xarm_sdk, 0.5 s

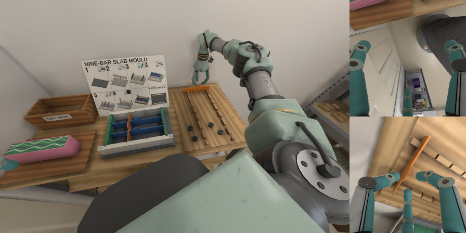R 601 -486 98, 0 0 -100, -95 31 0, 37, tips 0 -26 147, 23 13 147, -23 13 147. L 315 302 299, 0 0 -100, 0 -100 0, 142, tips 0 82 147, 71 -41 147, -71 -41 147. Base. Head -28 50. Camera 93 -37 540, 56 -30 -77, -47 -88 0
right.set_servo_cartesian([601.3, -486.2, 97.6, -179.9, 0.0, -108.3])
right.set_gripper_position(221)
right.move_thumb(0.0, -26.2, 146.7)
right.move_index(23.0, 13.3, 146.6)
right.move_middle(-23.2, 13.4, 146.7)
left.set_servo_cartesian([314.6, 301.8, 299.4, -180.0, 0.1, 0.0])
left.set_gripper_position(850)
left.move_thumb(0.0, 82.0, 146.6)
left.move_index(71.1, -41.1, 146.5)
left.move_middle(-71.1, -41.0, 146.5)
base.move(0.0, 0.0, 0.0)
head.move(-28.3, 50.2)

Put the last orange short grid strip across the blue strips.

right.set_servo_cartesian([601.0, -485.6, 70.1, -179.9, 0.0, -108.2])
right.set_gripper_position(110)
right.move_thumb(0.0, -16.2, 146.7)
right.move_index(14.3, 8.8, 146.7)
right.move_middle(-14.5, 8.9, 146.7)
left.set_servo_cartesian([314.6, 301.7, 299.4, -180.0, 0.1, 0.0])
